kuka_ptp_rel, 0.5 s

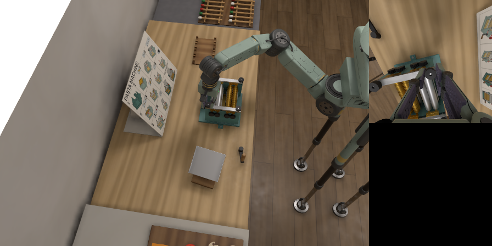R joints 35 115 -85 80 -66 99 -28, 772 86 145, 0 0 -100, 97 -24 0, 23. Torso joints 549. Base. Camera 704 968 1387, 11 -52 -85, -99 -17 -2

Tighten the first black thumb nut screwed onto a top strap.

PTP_REL {A1 -0.20, A2 0.15, A3 -0.39, A4 -0.07, A5 0.12, A6 -0.18, A7 63.21}
GRIP(0.3)
SET_torso({t1 1.1})
